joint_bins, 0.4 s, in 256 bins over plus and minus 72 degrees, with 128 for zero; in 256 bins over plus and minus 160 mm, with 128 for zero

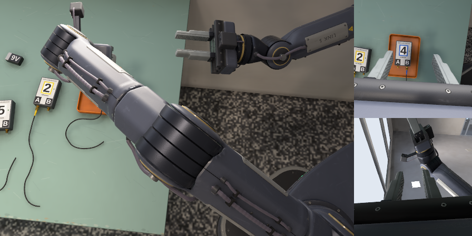R joints 24 92 65 98 124 26 129, 554 162 272, 51 83 23, -84 54 -8, 32. L joints 13 49 -4 56 6 55 121, 676 326 190, 34 -26 -90, -61 -79 0, 68. Torso joints 537. Camera 198 406 975, 29 -19 -94, -55 -83 0

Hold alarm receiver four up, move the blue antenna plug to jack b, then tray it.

128 128 128 128 128 128 128 75 127 126 128 129 128 129 129 158 128
